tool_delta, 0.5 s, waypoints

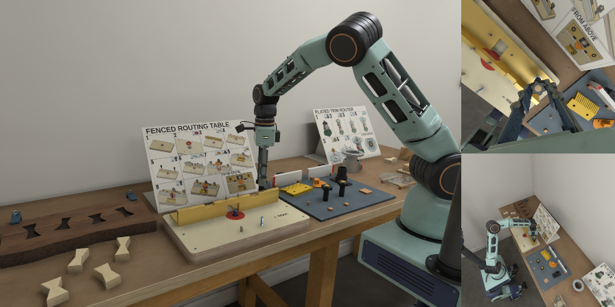R 114 370 990, 0 100 0, -1 0 100, 33. Base. Camera 474, 1 28 96, 100 -2 0

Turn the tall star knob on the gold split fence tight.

R500501498500501593467 B500500500
